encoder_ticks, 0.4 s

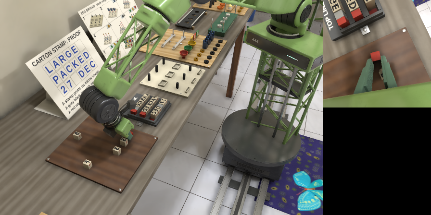R joints -3 65 70 -6 70 168, 966 17 837, -40 -12 -91, -30 95 1, 21. Torso joints 708. Base. Camera 1325 699 1611, -46 -61 -64, -80 60 0
2018,2782,2840,1975,2848,3964,21,708,0,0,2048

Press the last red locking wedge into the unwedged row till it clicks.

2017,2762,2842,1973,2873,3924,11,708,0,0,2048
